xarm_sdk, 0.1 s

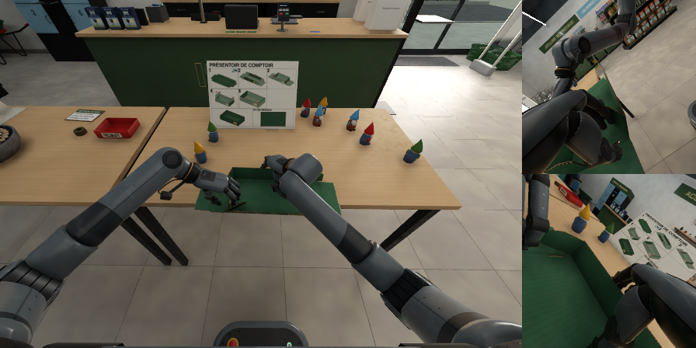R 610 -40 788, 19 9 -98, 86 47 21, 96, tips 17 -12 121, 28 99 126, 6 107 125, -18 107 121. L 494 117 799, 0 -21 -98, 3 98 -21, 35, tips 17 -21 124, 26 -72 124, 6 -73 124, -15 -73 121. Base. Head 0 48. Camera 125 1 1344, 67 0 -74, 0 -100 0
right.set_servo_cartesian([610.5, -39.8, 787.7, 168.1, 0.6, 118.3])
right.set_gripper_position(850)
right.move_thumb(17.2, -12.1, 121.3)
right.move_index(28.4, 99.2, 125.5)
right.move_middle(5.6, 106.9, 124.5)
right.move_ring(-18.0, 107.3, 121.2)
left.set_servo_cartesian([494.3, 117.1, 798.7, -168.1, 0.5, 178.6])
left.set_gripper_position(311)
left.move_thumb(16.8, -20.7, 123.6)
left.move_index(25.8, -71.7, 124.4)
left.move_middle(5.6, -72.9, 124.4)
left.move_ring(-15.0, -73.4, 120.8)
base.move(0.0, 0.0, 0.0)
head.move(0.1, 48.1)

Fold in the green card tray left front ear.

right.set_servo_cartesian([611.3, -41.5, 771.4, 166.3, 0.8, 118.4])
right.set_gripper_position(741)
right.move_thumb(18.1, -6.9, 123.0)
right.move_index(28.4, 98.2, 125.5)
right.move_ring(-17.7, 106.5, 121.0)
left.set_servo_cartesian([492.3, 115.2, 796.6, -168.1, 0.3, 178.6])
left.set_gripper_position(319)
left.move_thumb(16.8, -20.6, 123.6)
left.move_index(25.8, -73.7, 124.4)
left.move_middle(5.6, -73.4, 124.6)
left.move_ring(-15.4, -73.6, 120.8)
